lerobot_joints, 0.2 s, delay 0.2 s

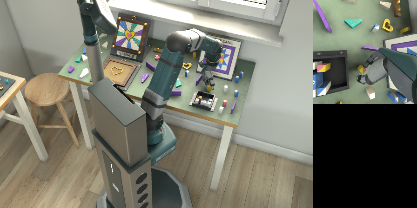R joints -10 25 105 50 -63, 502 53 807, -17 -58 -80, 23 76 -60, 12, tips 15 22 125, 18 59 109, 5 40 64. Torso joints 468. Base. Camera -520 -737 2108, 42 51 -75, 76 -64 0
{"j1.pos": -9.8, "j2.pos": 25.2, "j3.pos": 105.1, "j4.pos": 49.7, "j5.pos": -63.4, "grip.pos": 13, "thumb_x.pos": 15.3, "thumb_y.pos": 22.4, "thumb_z.pos": 124.7, "index_x.pos": 18.2, "index_y.pos": 59.1, "index_z.pos": 108.8, "middle_x.pos": 5.0, "middle_y.pos": 40.5, "middle_z.pos": 64.4, "t1.pos": 468.0, "forward.pos": 0.0, "left.pos": 0.0, "turn_left.pos": 0.0}

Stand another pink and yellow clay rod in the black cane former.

{"j1.pos": -9.7, "j2.pos": 25.2, "j3.pos": 105.0, "j4.pos": 49.6, "j5.pos": -63.6, "grip.pos": 11, "thumb_x.pos": 14.8, "thumb_y.pos": 25.5, "thumb_z.pos": 124.7, "index_x.pos": 18.1, "index_y.pos": 59.4, "index_z.pos": 108.8, "middle_x.pos": 5.0, "middle_y.pos": 40.5, "middle_z.pos": 64.3, "t1.pos": 468.0, "forward.pos": 0.0, "left.pos": 0.0, "turn_left.pos": 0.0}
